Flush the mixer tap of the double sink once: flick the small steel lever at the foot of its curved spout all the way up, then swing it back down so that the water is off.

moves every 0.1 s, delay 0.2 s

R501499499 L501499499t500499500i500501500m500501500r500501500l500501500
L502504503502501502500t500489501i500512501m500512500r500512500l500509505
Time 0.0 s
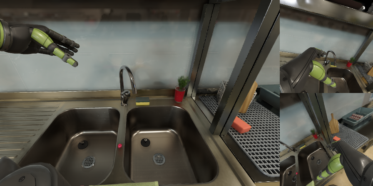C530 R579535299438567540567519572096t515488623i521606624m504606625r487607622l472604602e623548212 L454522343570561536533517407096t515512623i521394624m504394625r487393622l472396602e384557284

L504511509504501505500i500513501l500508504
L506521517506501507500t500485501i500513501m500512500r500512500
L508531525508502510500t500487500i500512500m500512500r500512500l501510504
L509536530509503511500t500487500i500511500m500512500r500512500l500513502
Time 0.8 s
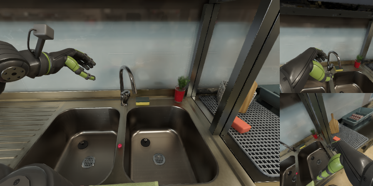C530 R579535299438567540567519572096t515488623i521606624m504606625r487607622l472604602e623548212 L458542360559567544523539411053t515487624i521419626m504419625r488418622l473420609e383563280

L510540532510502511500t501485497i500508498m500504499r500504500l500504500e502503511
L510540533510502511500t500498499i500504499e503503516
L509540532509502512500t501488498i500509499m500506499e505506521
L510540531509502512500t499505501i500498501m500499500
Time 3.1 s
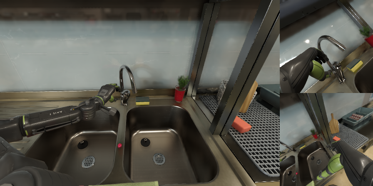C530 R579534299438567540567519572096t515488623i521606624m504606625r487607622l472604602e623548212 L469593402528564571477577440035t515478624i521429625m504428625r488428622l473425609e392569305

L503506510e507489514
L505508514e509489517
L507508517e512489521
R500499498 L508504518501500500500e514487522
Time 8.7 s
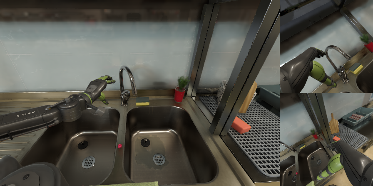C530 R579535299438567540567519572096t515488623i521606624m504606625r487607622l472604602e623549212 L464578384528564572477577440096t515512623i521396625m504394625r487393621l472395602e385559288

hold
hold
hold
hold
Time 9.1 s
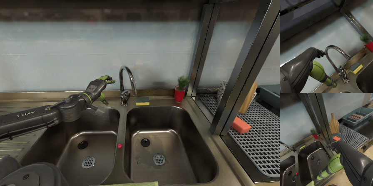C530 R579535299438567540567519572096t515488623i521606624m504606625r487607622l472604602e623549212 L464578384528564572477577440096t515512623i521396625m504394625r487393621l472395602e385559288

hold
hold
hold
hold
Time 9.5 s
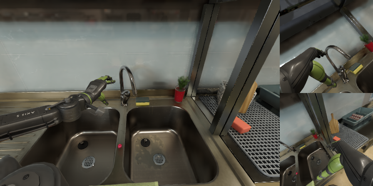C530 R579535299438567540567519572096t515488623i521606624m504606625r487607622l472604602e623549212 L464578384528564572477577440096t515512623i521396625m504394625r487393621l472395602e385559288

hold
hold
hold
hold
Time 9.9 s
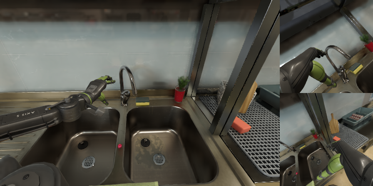C530 R579535299438567540567519572096t515488623i521606624m504606625r487607622l472604602e623549212 L464578384528564572477577440096t515512623i521396625m504394625r487393621l472395602e385559288

hold
hold
hold
hold
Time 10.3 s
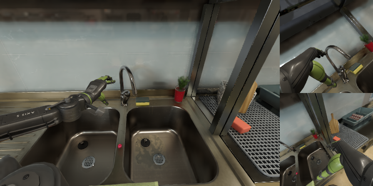C530 R579535299438567540567519572096t515488623i521606624m504606625r487607622l472604602e623549212 L464578384528564572477577440096t515512623i521396625m504394625r487393621l472395602e385559288

hold
hold
hold
hold
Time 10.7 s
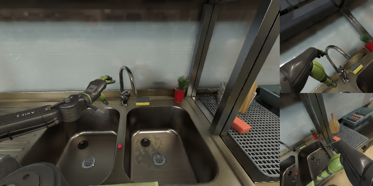C530 R579535299438567540567519572096t515488623i521606624m504606625r487607622l472604602e623549212 L464578384528564572477577440096t515512623i521396625m504394625r487393621l472395602e385559288

hold
hold
hold
hold
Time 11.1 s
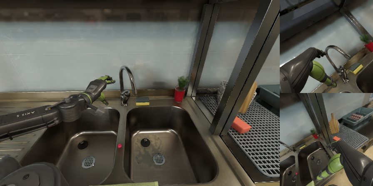C530 R579535299438567540567519572096t515488623i521606624m504606625r487607622l472604602e623549212 L464578384528564572477577440096t515512623i521396625m504394625r487393621l472395602e385559288

hold
hold
hold
hold
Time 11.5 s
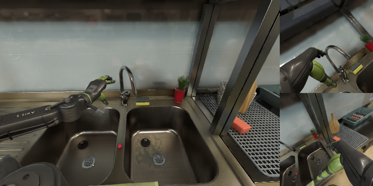C530 R579535299438567540567519572096t515488623i521606624m504606625r487607622l472604602e623549212 L464578384528564572477577440096t515512623i521396625m504394625r487393621l472395602e385559288

hold
hold
hold
hold
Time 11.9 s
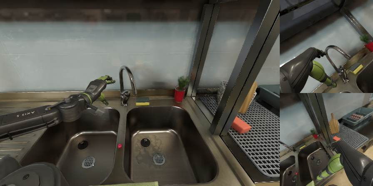C530 R579535299438567540567519572096t515488623i521606624m504606625r487607622l472604602e623549212 L464578384528564572477577440096t515512623i521396625m504394625r487393621l472395602e385559288

hold
hold
hold
hold
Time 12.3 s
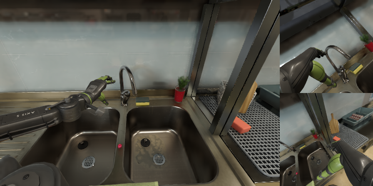C530 R579535299438567540567519572096t515488623i521606624m504606625r487607622l472604602e623549212 L464578384528564572477577440096t515512623i521396625m504394625r487393621l472395602e385559288

hold
hold
hold
hold
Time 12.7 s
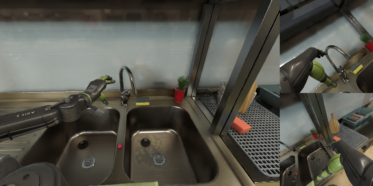C530 R579535299438567540567519572096t515488623i521606624m504606625r487607622l472604602e623549212 L464578384528564572477577440096t515512623i521396625m504394625r487393621l472395602e385559288

done
